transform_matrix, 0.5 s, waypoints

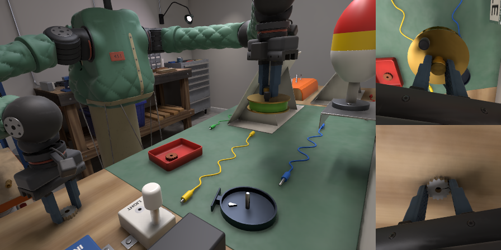R 689 -472 864, 0 1 -100, 40 -92 0, 36. L 902 -19 1059, 0 0 -100, 95 -32 0, 23. Base. Camera 1154 -508 1174, -71 62 -34, 67 73 -8
right matrix: 0.916 0.400 0.001 0.689 0.400 -0.916 0.006 -0.472 0.003 -0.005 -1.000 0.864; gripper: 0.036
left matrix: 0.316 0.949 -0.003 0.902 0.949 -0.316 0.003 -0.019 0.002 -0.004 -1.000 1.059; gripper: 0.023
base: 0.000 0.000 0.000

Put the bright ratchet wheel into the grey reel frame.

right matrix: 0.917 0.399 0.007 0.696 0.399 -0.917 0.006 -0.465 0.009 -0.002 -1.000 0.934; gripper: 0.026
left matrix: 0.320 0.947 -0.004 0.903 0.947 -0.320 -0.001 -0.018 -0.002 -0.003 -1.000 1.059; gripper: 0.000
